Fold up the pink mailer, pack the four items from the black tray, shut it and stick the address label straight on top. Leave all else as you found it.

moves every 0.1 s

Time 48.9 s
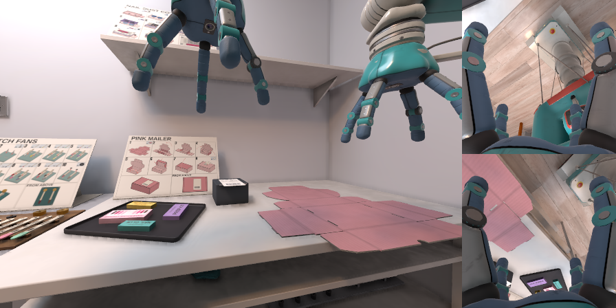C501 R565492312500600500406500465126t500427623i572500623m500572623r428500623e630452286 L494479296501600501594499535126t500573623i573500623m500427623r427500623e430439265 E480501

R500499499 L500499499
R494502498500496500500 L493504496500492500500
R484507495500490500500 L481511490500479500500
R477510493500485500500 L473515487500471500500
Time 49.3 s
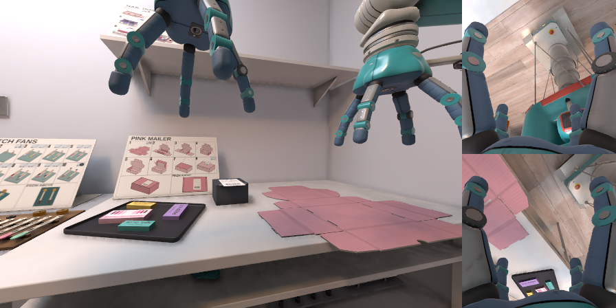C501 R561494311500600500410500456126t500427623i572500623m500572623r428500623e629452288 L489482294501600501585499553126t500573623i573500623m500427623r427500623e425439264 E480501

R476510492500484500500 L471517486500469500500
R477510492500485500500 L472517485500469500500
R477511493500485500500 L472517485499469500500
R476511493500484501500 L472517485499469500500
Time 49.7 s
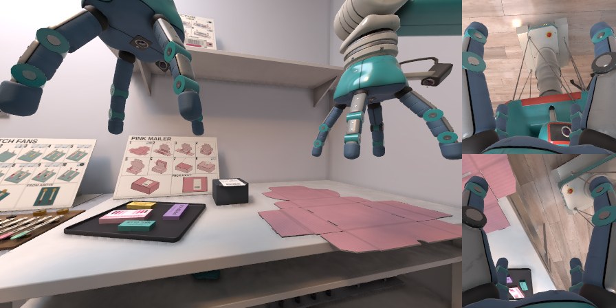C501 R551499308500600500423500436126t500427623i572500623m500572623r428500623e622452296 L477491288501600500552499585126t500573623i573500623m500427623r427500623e412439260 E480501

R477511493500484501500 L472517486500469501500
R477510492500485500500 L473516486500469501500
R476510492500485500500 L472516485500469500500
R476511493500484500500 L472517485500469500500e476498482
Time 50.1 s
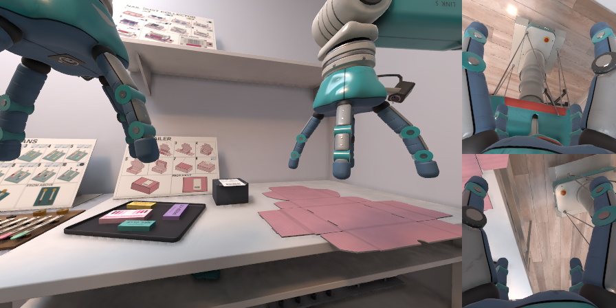C501 R541504305500600500440500420126t500427623i572500623m500572623r428500623e613453305 L465498281501600501508499600126t500573623i573500623m500427623r427500623e400439253 E480501

R477511493500484501500 L472517486499469500500e478498481
R477510493500485501500e477501516 L473516486499469501500
R477510493500485500500 L472517485500469501500
R476510493501484500500 L472517485500469500500
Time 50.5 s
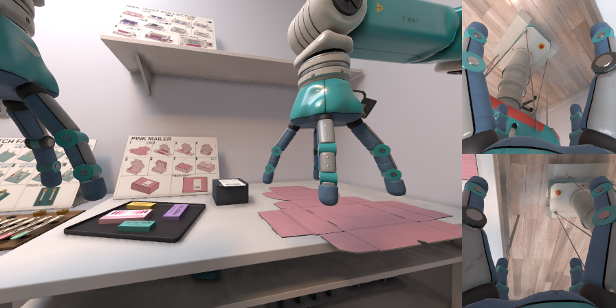C501 R531509302500600500460500408126t500427623i572500623m500572623r428500623e603455312 L453507275500600500463500593126t500573623i573500623m500427623r427500623e391439245 E480501

R477511492500485500500 L472517486500469500500
R477511492500485501500 L472516486500469501500
R477511493500485501500 L473516485500469501500
R483507494500488500500 L480512489500477500500
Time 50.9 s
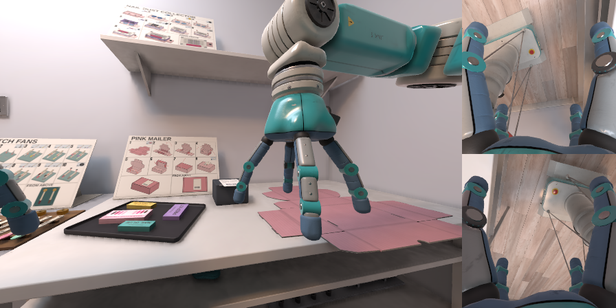C501 R521515299500600500481500402126t500427623i572500623m500572623r428500623e591458319 L441514269500600500426500567126t500573623i573500623m500427623r427500623e382441235 E480501

R492502497 L491505495500489500500
hold
hold
hold
hold
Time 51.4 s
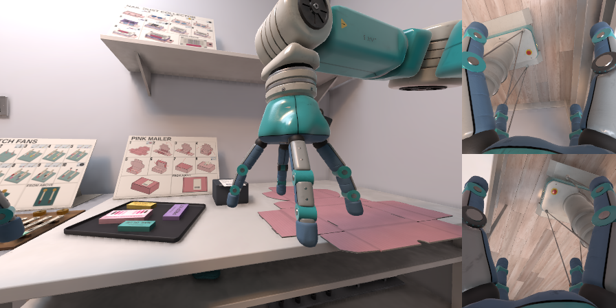C501 R520515299500600500484500401126t500427623i572500623m500572623r428500623e588458319 L440515269500600500422500563126t500573623i573500623m500427623r427500623e380441233 E480501

hold
R501498499 L501497499
hold
L500498499
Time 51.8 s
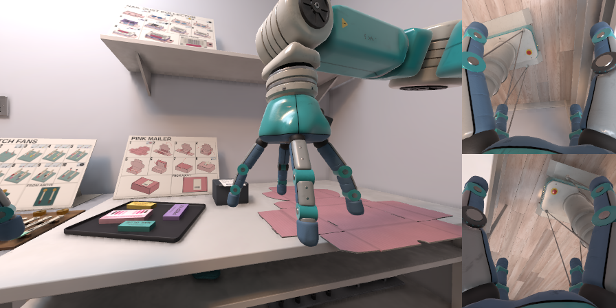C501 R520515299500600500484500401126t500427623i572500623m500572623r428500623e588458319 L440514269500600500422500563126t500573623i573500623m500427623r427500623e380441233 E480501

hold
hold
B500500499
B497500494
B491500484
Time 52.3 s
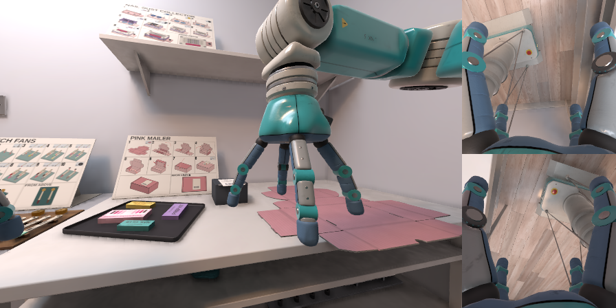C501 R520515299500600500484500401126t500427623i572500623m500572623r428500623e588458320 L440515269500600500422500563126t500573623i573500623m500427623r427500623e380441233 E480501

B485500472
R502497497 B480500462
L501499499 B475499451
L501499501 B471498440
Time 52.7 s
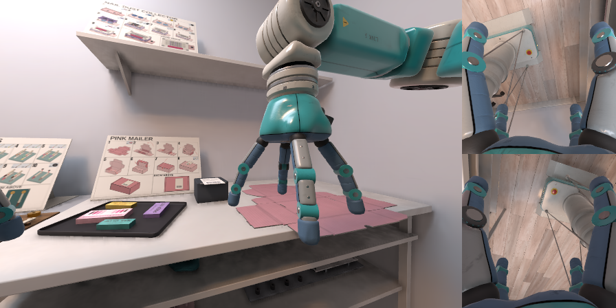C501 R520514299500600500484500401126t500427623i572500623m500572623r428500623e587458322 L440515269500600500423500563126t500573623i573500623m500427623r427500623e380441233 E480501

B467498428
R501499499 B463497416
B460497406
L501499500500501500500 B458496397
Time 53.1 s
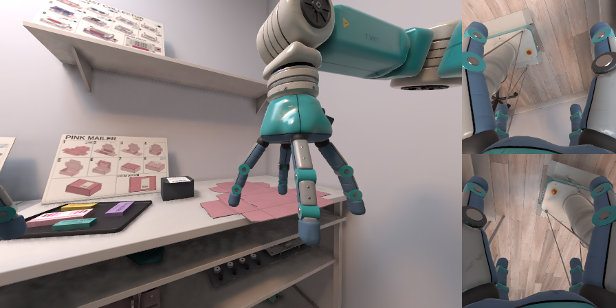C501 R520515299500600500484500401126t500427623i572500623m500572623r428500623e589458319 L440514269500600500423500563126t500573623i573500623m500427623r427500623e380441234 E480501

B457495393
R501499500 B457494392
B458492394
B460490395
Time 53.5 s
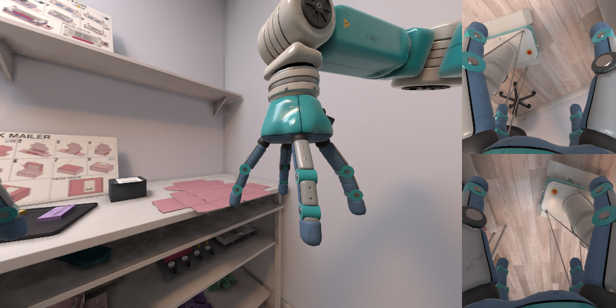C501 R520515299500600500484500401126t500427623i572500623m500572623r428500623e585458324 L441514269500600500423500564126t500573623i573500623m500427623r427500623e379441233 E480501

B462489398
B466487403
B470485411
R499499500 B474484418
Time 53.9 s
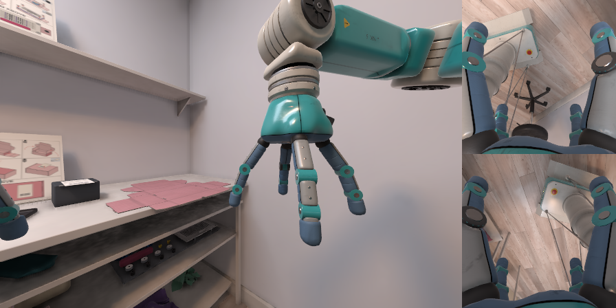C501 R520515299500600500484500401126t500427623i572500623m500572623r428500623e586458322 L441514269500600500423500564126t500573623i573500623m500427623r427500623e380441233 E480501

B479483426
B484482436
L499499500 B489480447
B495480458
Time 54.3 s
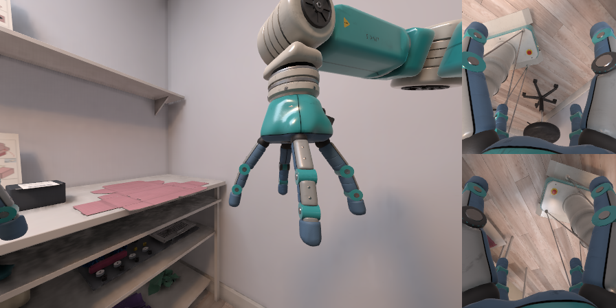C500 R520515299500600500484500401126t500427623i572500623m500572623r428500623e587458321 L441514269500600500423500564126t500573623i573500623m500427623r427500623e380441233 E480501

R499499501 B502478471
L500500500500499500500 B510477485
B520477499
B530477506
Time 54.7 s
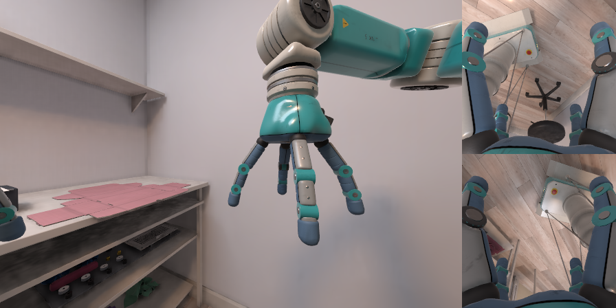C500 R520515299500600500484500401126t500427623i572500623m500572623r428500623e589458318 L440515269500600500422500563126t500573623i573500623m500427623r427500623e381441232 E480501

R499499500 B539477502
B547477497
B554477493
B560477490
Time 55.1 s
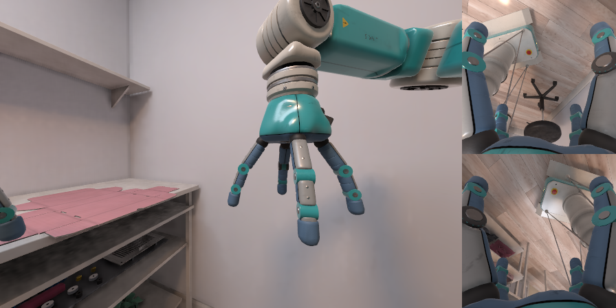C500 R520514299500600500484500401126t500427623i572500623m500572623r428500623e588458318 L440515269500600500422500563126t500573623i573500623m500427623r427500623e381441229 E480501

B565477487
B569477485
B571476485
B571476485
